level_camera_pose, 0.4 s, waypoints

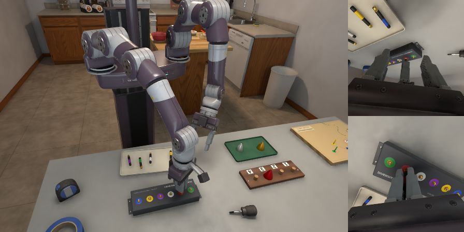R 46 609 439, 1 100 -1, -61 0 -79, 9. L 117 549 596, -26 83 -49, 85 -4 -52, 64. Camera 672, 2 57 82, 100 -3 0
R512652360501600499439500421009 L529637399474583451585496448064

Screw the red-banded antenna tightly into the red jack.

R511652359501600499439500421019
